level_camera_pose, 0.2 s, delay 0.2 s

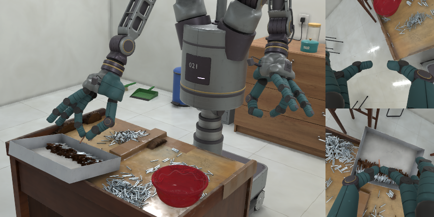R -260 612 1358, -34 84 -43, -92 -20 33, 1, tips 0 -16 231, 37 132 229, 0 13 234, -37 132 229. L 388 532 1354, -17 85 -50, -47 38 80, 45, tips 0 38 208, 37 -164 207, 0 -35 211, -37 -164 207. Camera 757, 1 35 94, 100 -3 0
R435653589466584457408480533001t500500500i500500500m500500500r500500500 L597633588483585450453538580045t500500500i500500500m500500500r500500500

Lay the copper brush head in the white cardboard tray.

R429662582456576452414479546000t500504498m500494497 Lt500501500
